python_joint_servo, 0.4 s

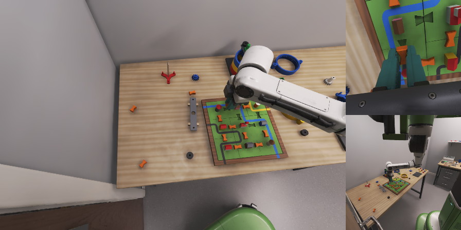R joints -84 -53 64 120 46 -90 -33, 659 -188 62, 0 0 -100, -91 41 0, 15. Torso joints 546. Base. Head -30 65. Camera 495 165 645, 37 -21 -91, -50 -87 0
arm.servo_j([-1.463, -0.922, 1.122, 2.099, 0.798, -1.578, -0.582])
arm.gripper.move(0.015)
torso.move(0.546)
base.move(0.000, 0.000, 0.000)
head.move(-0.524, 1.135)

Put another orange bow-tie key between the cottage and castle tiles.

arm.servo_j([-1.459, -0.896, 1.082, 2.033, 0.757, -1.521, -0.605])
arm.gripper.move(0.009)
head.move(-0.525, 1.133)
